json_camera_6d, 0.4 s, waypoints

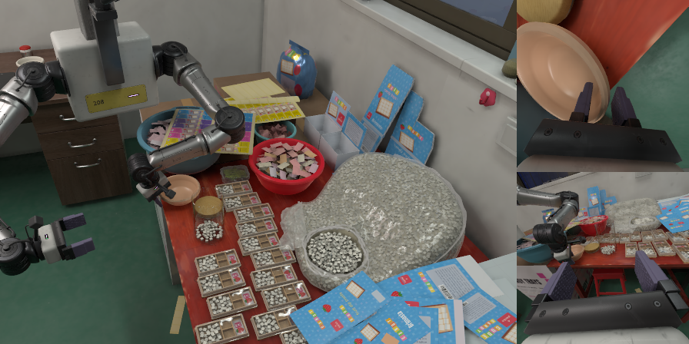R -464 160 1081, 86 -29 42, 51 55 -67, 94. L -336 92 1425, 23 61 76, -73 62 -28, 32. Base. Camera 998, 4 -79 -62
{"right": {"position": [-0.464, 0.160, 1.081], "rotation": [0.034, -0.787, -0.617, 0.508, 0.545, -0.667], "gripper": 0.094}, "left": {"position": [-0.336, 0.092, 1.425], "rotation": [0.643, 0.487, -0.591, -0.730, 0.625, -0.279], "gripper": 0.032}, "base": [0.000, 0.000, 0.000]}

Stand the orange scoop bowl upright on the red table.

{"right": {"position": [-0.464, 0.160, 1.081], "rotation": [0.033, -0.786, -0.617, 0.510, 0.544, -0.666], "gripper": 0.094}, "left": {"position": [-0.347, 0.022, 1.354], "rotation": [0.643, 0.485, -0.592, -0.729, 0.624, -0.280], "gripper": 0.032}, "base": [0.000, 0.000, 0.000]}
